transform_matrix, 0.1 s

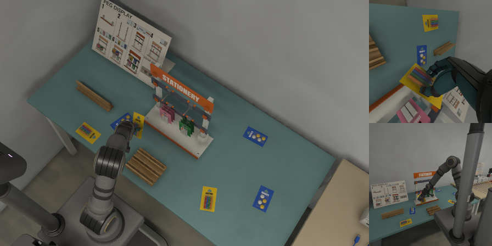R 461 190 915, 62 -26 -74, -2 94 -34, 35, tips 11 16 104, 20 63 105, 5 63 105. Base. Camera -15 -364 2453, 37 23 -90, 59 -80 4
matrix: -0.783 -0.021 0.622 0.461 -0.229 0.939 -0.257 0.190 -0.579 -0.343 -0.740 0.915; gripper: 0.035; thumb: 0.011 0.016 0.104; index: 0.020 0.063 0.105; middle: 0.005 0.063 0.105
base: 0.000 0.000 0.000

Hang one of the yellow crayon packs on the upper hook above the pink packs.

matrix: -0.448 0.117 0.887 0.507 -0.147 0.968 -0.202 0.153 -0.882 -0.221 -0.416 0.962; gripper: 0.020; thumb: 0.013 0.028 0.102; index: 0.020 0.057 0.104; middle: 0.005 0.057 0.103
